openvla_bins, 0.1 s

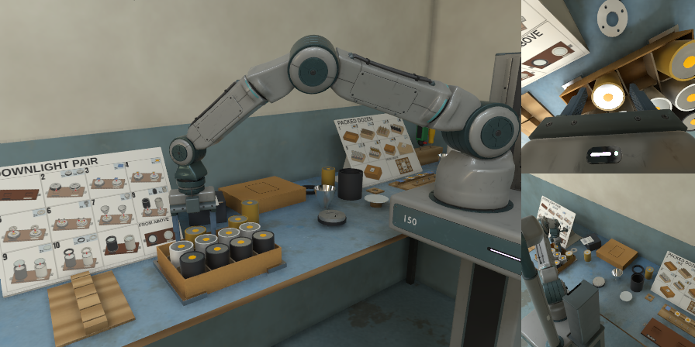R -166 157 933, 4 96 27, 98 -8 17, 78. Base. Camera 469, -3 -96 -27

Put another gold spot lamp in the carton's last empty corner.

128 126 127 128 128 128 181 128 128 128
